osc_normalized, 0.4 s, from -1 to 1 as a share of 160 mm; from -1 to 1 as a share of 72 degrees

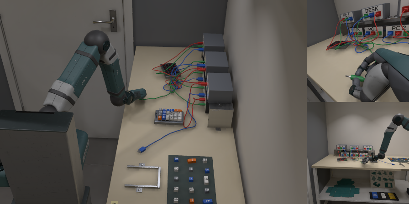R 613 -247 28, 75 22 -62, 29 -96 1, 1, tips 18 34 107, 19 54 109, 7 45 63. Base. Camera -987 -426 1184, 80 5 -60, 6 -100 0

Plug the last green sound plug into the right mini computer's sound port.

[0.000, -0.001, 0.065, 0.000, 0.000, 0.000, 1.00, 0.000, -0.003, 0.006, 0.000, 0.006, 0.006, 0.000, 0.000, 0.000, 0.000, 0.000, 0.000]
